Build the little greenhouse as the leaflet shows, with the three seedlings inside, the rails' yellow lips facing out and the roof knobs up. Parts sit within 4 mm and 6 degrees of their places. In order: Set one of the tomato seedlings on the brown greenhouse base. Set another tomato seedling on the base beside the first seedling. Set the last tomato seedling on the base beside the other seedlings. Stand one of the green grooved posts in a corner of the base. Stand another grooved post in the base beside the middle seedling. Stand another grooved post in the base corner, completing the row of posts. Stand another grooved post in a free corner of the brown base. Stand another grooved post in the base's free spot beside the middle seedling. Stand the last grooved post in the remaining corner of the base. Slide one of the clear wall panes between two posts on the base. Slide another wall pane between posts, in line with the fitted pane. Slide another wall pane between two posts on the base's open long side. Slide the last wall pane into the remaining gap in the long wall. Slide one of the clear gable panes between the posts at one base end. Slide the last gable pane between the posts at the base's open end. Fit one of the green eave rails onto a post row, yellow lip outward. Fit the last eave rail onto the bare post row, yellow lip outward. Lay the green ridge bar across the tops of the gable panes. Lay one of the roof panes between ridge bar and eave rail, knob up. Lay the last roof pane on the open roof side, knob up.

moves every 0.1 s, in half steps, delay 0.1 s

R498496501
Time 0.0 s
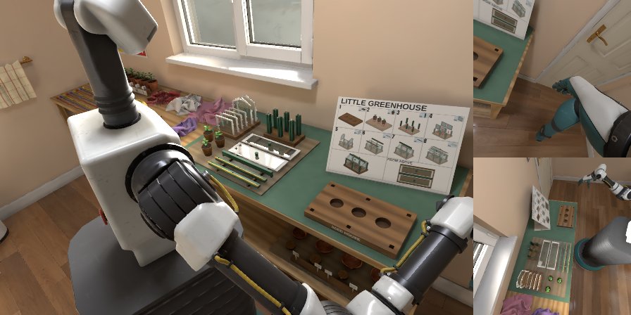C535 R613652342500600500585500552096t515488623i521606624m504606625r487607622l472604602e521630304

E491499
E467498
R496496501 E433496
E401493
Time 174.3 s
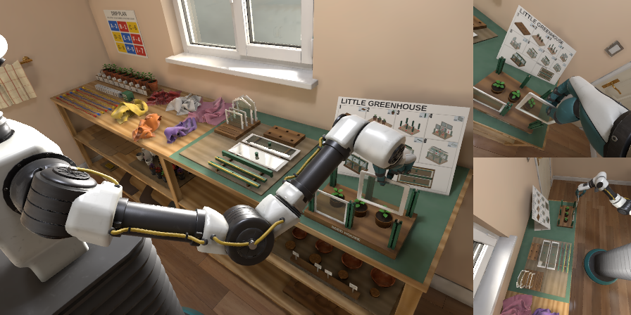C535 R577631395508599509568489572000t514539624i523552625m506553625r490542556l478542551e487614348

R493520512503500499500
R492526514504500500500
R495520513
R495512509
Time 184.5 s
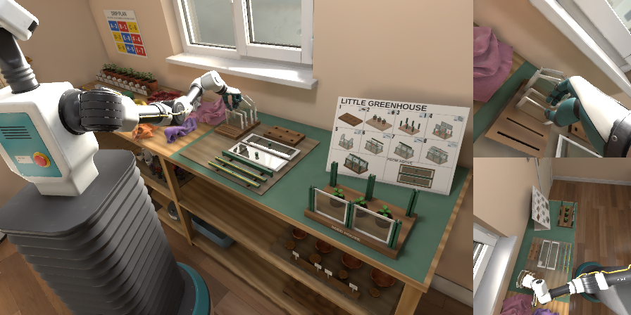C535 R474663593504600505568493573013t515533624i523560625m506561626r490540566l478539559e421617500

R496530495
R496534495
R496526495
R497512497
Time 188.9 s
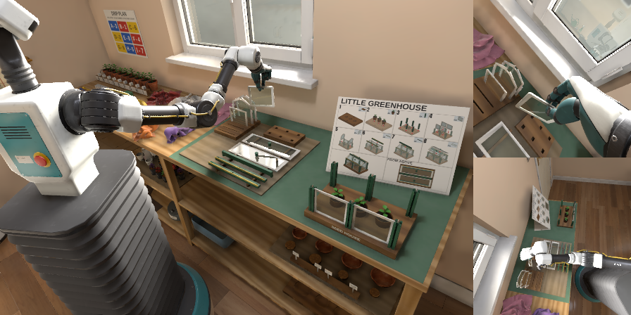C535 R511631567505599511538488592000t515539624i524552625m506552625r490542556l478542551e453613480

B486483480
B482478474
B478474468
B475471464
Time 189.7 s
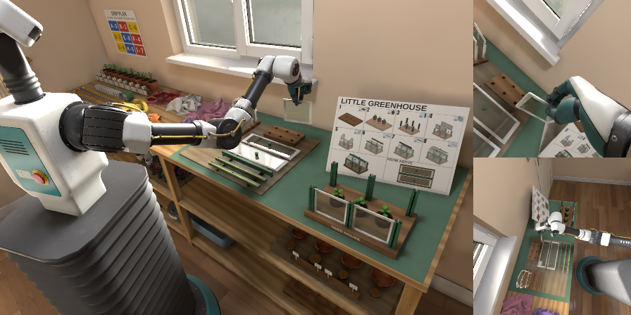C535 R550631511507599510554488583000t515539624i524552625m506552625r490542556l478542551e477613434

B474470463
R494494498500500500500 B477473466
B480477471
B483481477
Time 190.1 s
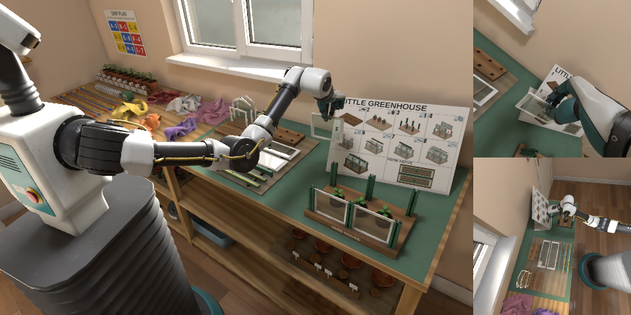C535 R567631476508599509563488577000t515539624i524552625m506552625r490542556l478542551e486613409

B488486483
B493491489
hold
hold
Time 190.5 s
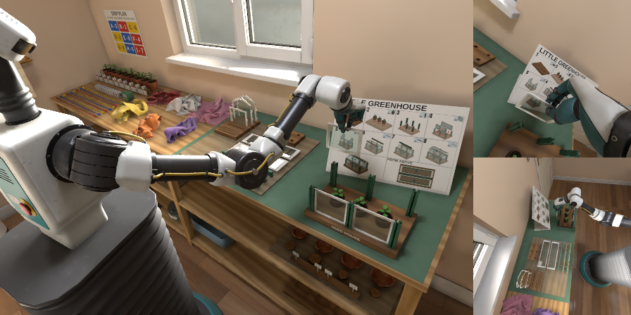C535 R572630460508599509566488574000t515539624i524552625m506552625r490542556l478542551e488613400

hold
hold
hold
R504502479500502500500
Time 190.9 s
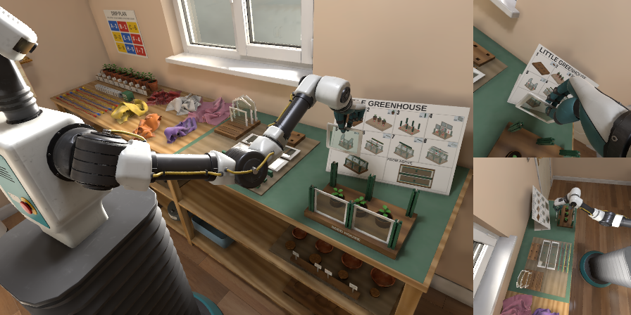C535 R572631461508599509566488574000t515539624i524552625m506552625r490542556l478542551e488613400

R509512466499502502500
R515518455498502503500
R517520452
R515516455497504501500
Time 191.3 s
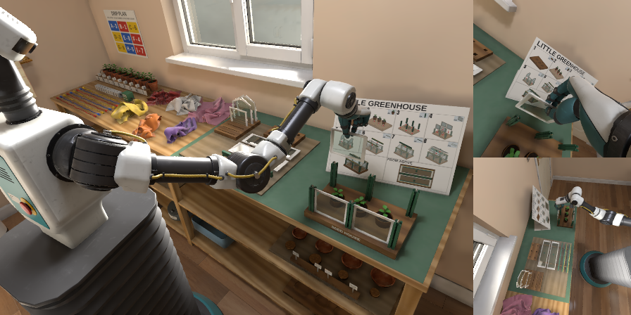C535 R575634455507599508567489573000t515539624i524552625m506552625r490542556l478542551e490614396

R511512462
R504504479
R497498493500500500500
hold
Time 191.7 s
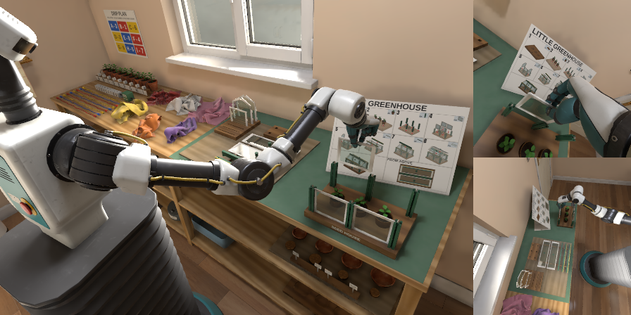C535 R578637448507600507569491572000t515539624i524552625m506552625r490542556l478542551e491614390

hold
Rt502513496m500495498r500501500
R497496501
R496498502
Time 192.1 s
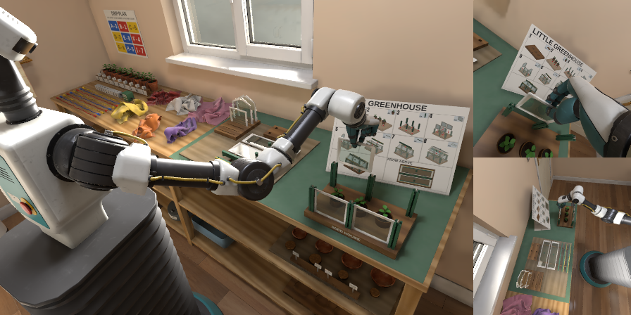C535 R578637448506600507569491572000t515539624i524552625m506553625r490543556l478542551e491614391

R496500502
R496500500
R497502498
R497506498
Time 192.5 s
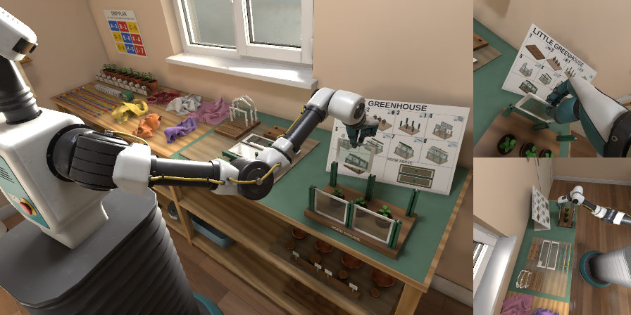C535 R578638448506600507568491572000t515539624i524552625m507553625r490543556l478542551e491615391

R497508498
R496508500
R496506500
R496506500
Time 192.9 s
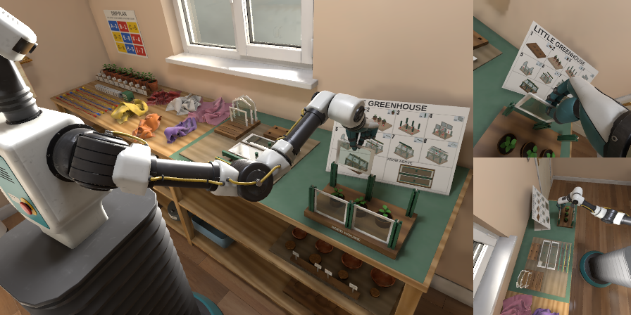C535 R578641448506600507569491572000t515539624i524552625m507553625r490543556l478542551e490616391

R497506498
R497508498
R497508498
R496506500
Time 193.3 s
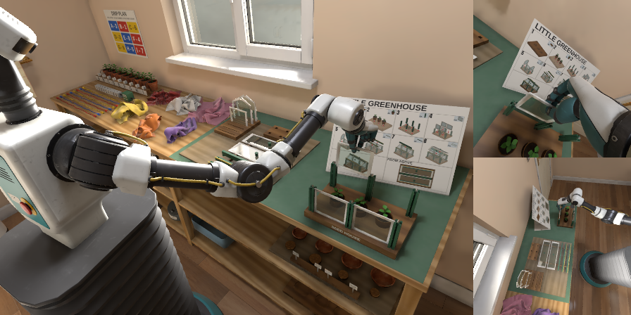C535 R578643448506600507569491572000t515539624i524552625m507553625r490543556l478542551e490616390

hold
hold
hold
R497510498
